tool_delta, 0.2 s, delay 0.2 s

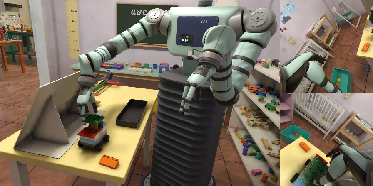R -169 323 625, 19 98 11, -30 16 -94, 46, tips 13 -1 104, 12 79 105, 5 37 63. L 154 196 472, 0 100 0, 61 0 79, 81, tips 13 10 103, 18 -89 104, 3 -90 105. Base. Camera 457, 2 33 94, 100 -5 0

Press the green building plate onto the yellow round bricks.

R502498488500500500499t500501500i500500500m500500500 L500500500 B500500500
